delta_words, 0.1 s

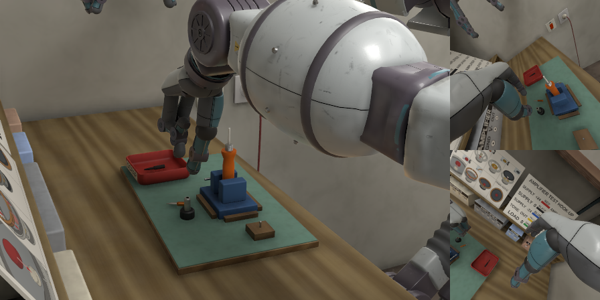R -159 136 1039, 0 100 0, -84 0 -54, 119, tips 21 -14 152, 30 130 154, 6 130 155. L -53 331 814, -11 99 6, 50 11 -86, 16, tips 21 -33 153, 23 -84 155, 9 -55 93. Camera 451, 1 37 93, 100 -2 0

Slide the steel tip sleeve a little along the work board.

R right 0 L down 32 near 1 tipaway 1 tipright 1 open 1t500500500i500500500m500501499
